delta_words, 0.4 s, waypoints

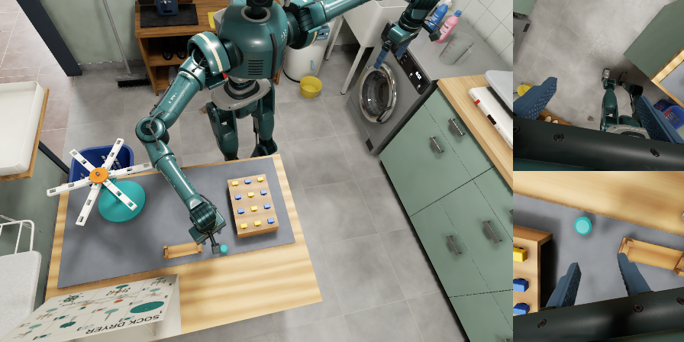R -90 961 267, 4 100 -1, -79 2 -62, 52. L 511 608 809, 0 100 0, -80 0 -60, 110. Base. Camera 1070, 6 87 49, 100 -7 0

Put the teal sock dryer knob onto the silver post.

R right 46 down 43 near 21 ccw 13 tipleft 2 L right 0 B500500500
